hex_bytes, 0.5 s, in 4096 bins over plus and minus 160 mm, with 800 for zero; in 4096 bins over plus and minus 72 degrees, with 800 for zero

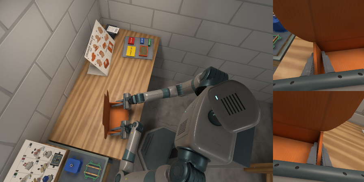R -143 1296 482, -83 56 -1, -6 -7 100, 11. L -139 1289 250, -74 67 -1, -3 -2 100, 25. Base. Camera 1329, 4 90 43, 100 -4 0

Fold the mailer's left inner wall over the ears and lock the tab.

801807805800800800ED97FC7837FD7FE84985FE8A8007FF7FF
